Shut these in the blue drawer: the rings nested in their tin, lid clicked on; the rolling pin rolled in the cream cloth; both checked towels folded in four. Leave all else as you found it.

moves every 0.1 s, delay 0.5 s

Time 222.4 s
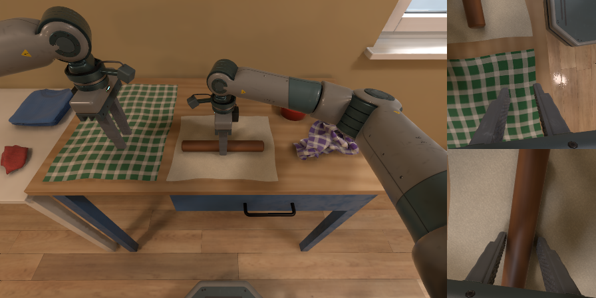C551 R501642366500600500501500600046e580579337 L434608345500600500499500400039e359547305 E500550

R501499499500500500509
hold
hold
hold
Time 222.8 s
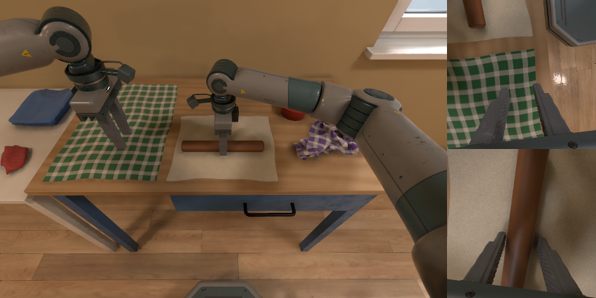C551 R501642366500600500501500600051e580579337 L434608345500600500500500400039e359547305 E500550

hold
R501496499 L503500498e502497502
R501493499 L505501498
R501486499 L510504497
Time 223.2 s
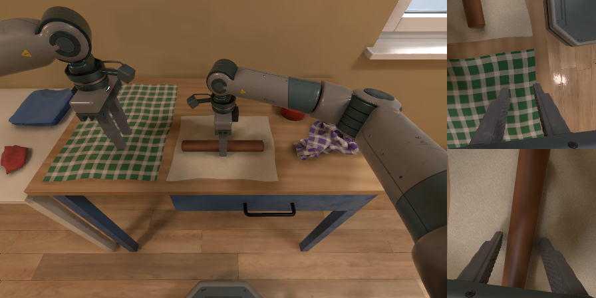C551 R501642366500600500501500600060e580579337 L434608345500600500499500400039e359547305 E500550

R501479498 L514508496
R502470498 L519511496
R505465496 L524514495
R512464491 L527515495
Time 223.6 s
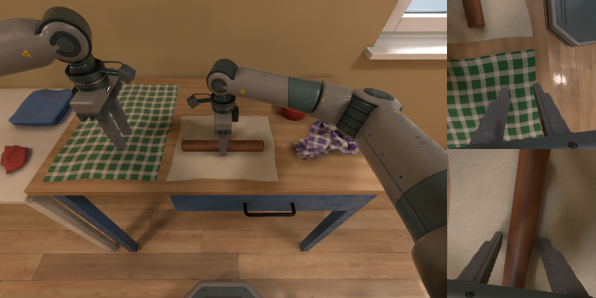C551 R501641366500600500501500600060e580579337 L434608345500600500500500400039e359547305 E500550

R519469485500500500496e520481499 L529516496
R526478479e527486496 L529516496
R531487476500500500496e532491493 L530516497
R533495473 L530515498
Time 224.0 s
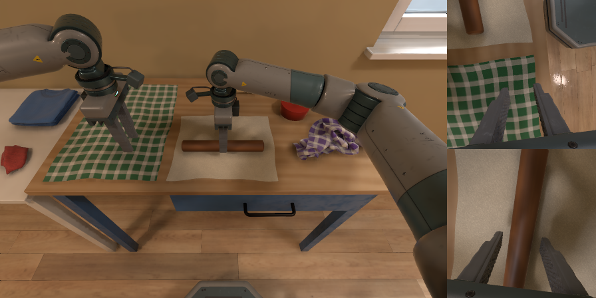C551 R501633366500600500501500600060e581574338 L439612344500600500500500400039e363547308 E500550

R534498473500500500496 L530515498
R534500472 L529515499
R535500473499500500495 L529516499
R535501472 L529517499
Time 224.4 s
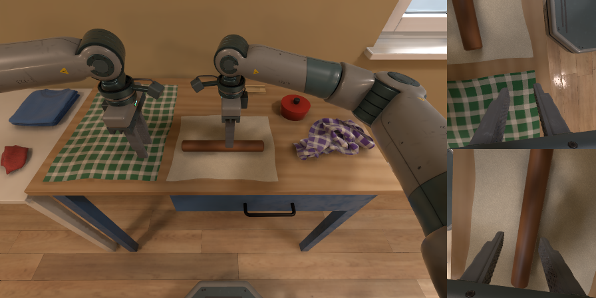C551 R508625361500600500500500600052e589570337 L448617343500600500500500400039e369550315 E500550

R534503473499500499497 L527519499
R532509474 L523522499
R528516477 L519525499e518514511
R521525482 L513528499
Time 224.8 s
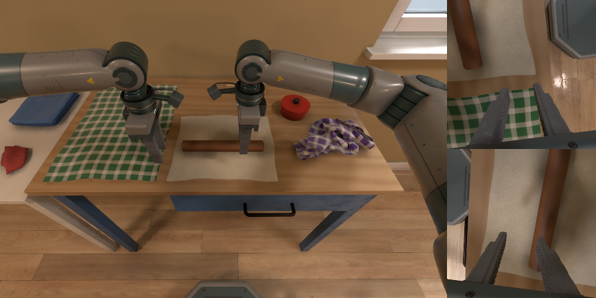C551 R517625353500600501501499600043e598570334 L456622342500600500499500400039e374552319 E500550

R514532488 L508529499
R507533493 L504527499
R503530496 L501524499
R501522498 L500517499
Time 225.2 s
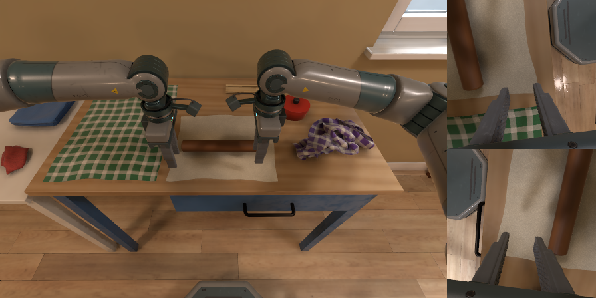C551 R529628344500600500501500600040e611572327 L465630342500600500499500400039e383558326 E500550

R500515499 L500511499
R500508499
L500502499
hold
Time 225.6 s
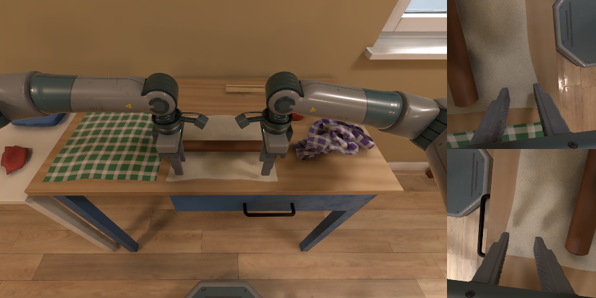C551 R532638341500600500500500600040e614578324 L467639342500600500500500400039e385563326 E500550

L500500499
hold
hold
hold
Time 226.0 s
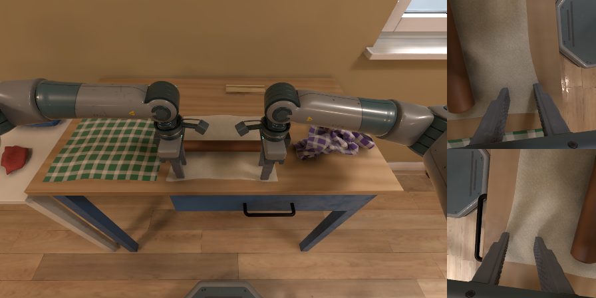C551 R532642341500600500500500600040e615580323 L467642342500600500500500400039e385565326 E500550

hold
L499499499
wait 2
R500500499 L500500499
R500501499 L500502499
R500503499 L500503499
R500504499 L500504499
R500505499 L500505499
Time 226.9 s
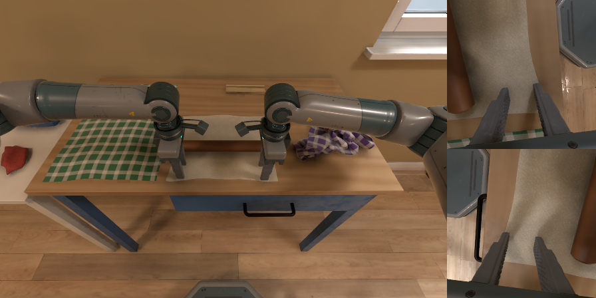C551 R532642341500600500501500600040e615580323 L467642342500600500499500400039e385565326 E500550

R500505499 L500505499
R500504499 L500504499
R500503499 L500503499
hold
hold
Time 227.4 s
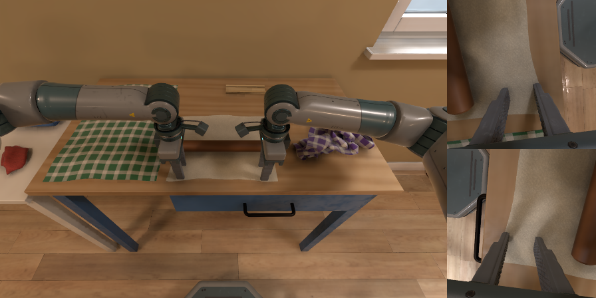C551 R532643341500600500501500600040e615581323 L467643342500600500500500400039e385566326 E500550

R500503500500500500495 L500502500500500500497
R500502501500500500490 L500502501500500500491
R500502502
R500502502500500500497 L500501502500500500497
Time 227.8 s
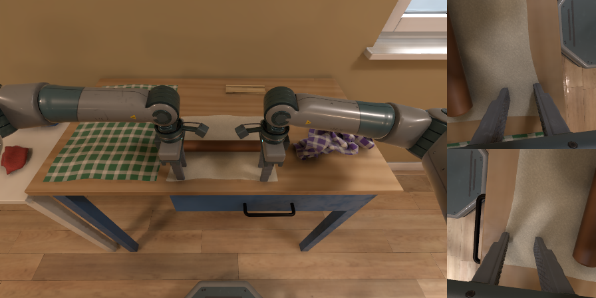C551 R532644341500600500501500600040e615582323 L467644343500600500499500400039e385566326 E500550

R500502502 L500501503
R500502502500500500495 L500501503500500500496
R501502502
R501502502501500500496 L500501502501500500496
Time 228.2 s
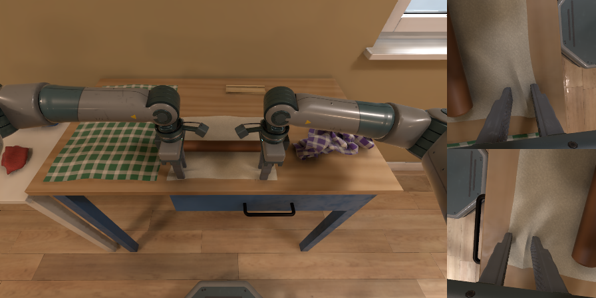C551 R532644342500600500501500600031e615582323 L467644343500600500499500400030e385566327 E500550

R501502502 L500501503
R501502502500500500496 L500501503500500500496
R500502502
R500502503500500500496 L500501502500500500495
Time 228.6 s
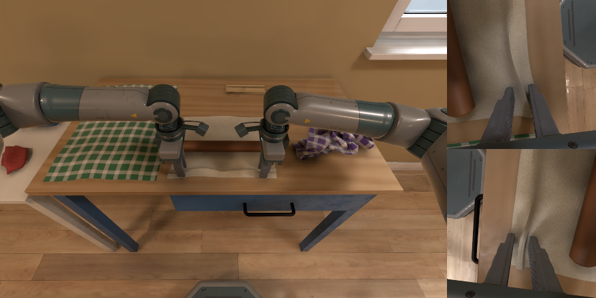C551 R532644343500600500501500600023e614582323 L467644344500600499499499400023e385566327 E500550

L499501502
R500502502501500500497 L499501503501500500497
R500502502
R501502503500500500497 L500501503500500500497
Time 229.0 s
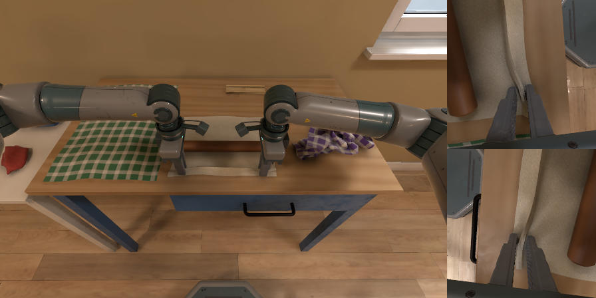C551 R532644343500600500501500600016e615582323 L467644345500600500499500400016e385566327 E500550

hold
R501502503 L500501503
hold
R500502502 L499501503
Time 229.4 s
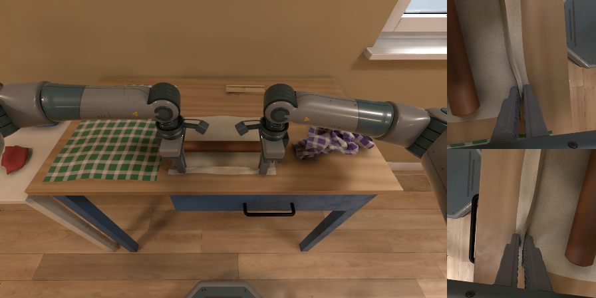C551 R532644344500600500501500600009e614581323 L467644345500600500499500400008e385566327 E500550

hold
hold
hold
hold
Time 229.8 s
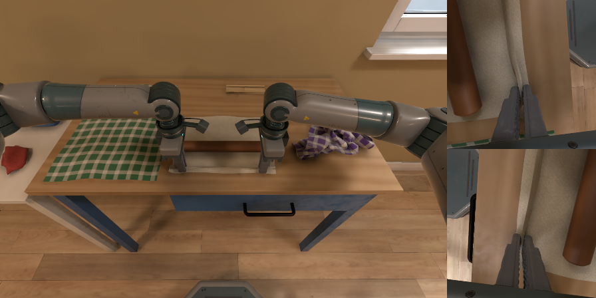C551 R532644345500600500501500600007e614581323 L467644346500600499499499400007e386566327 E500550

hold
hold
hold
R500499500 L500498500
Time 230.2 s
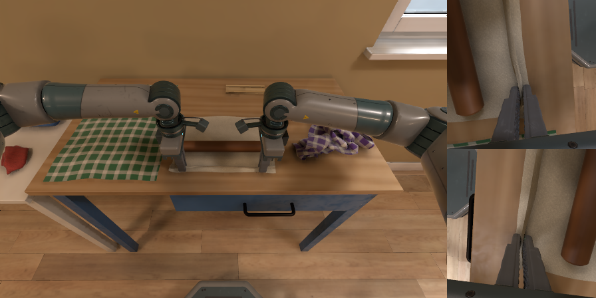C551 R532644346500600500501500600006e614581323 L467644347500600499499499400007e385566327 E500550

R500495500 L500495500
R500492501 L500492501
R500489501 L500489501
R501488502498500500500 L499488502498499500500
R500487503495500500500 L499487503495500500500
R500487504492500500500 L500487505492500500500
R500487506490500500500 L500487505490500500500
R500486507489500500500 L500487506489500501500
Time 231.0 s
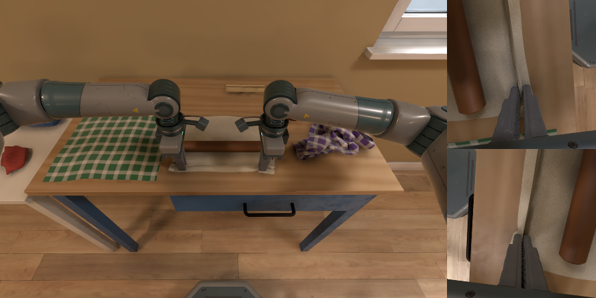C551 R532642346500600500501500600002e614580323 L467642347500600500499500400007e385565326 E500550

R500486508489500500500 L500487507489500501500
R500486509489500500500 L501486509489500500500
R500487510489500500500 L500486510489500500500e514494508
R500487512489500500500e485486511 L500487511489500500500e516494509
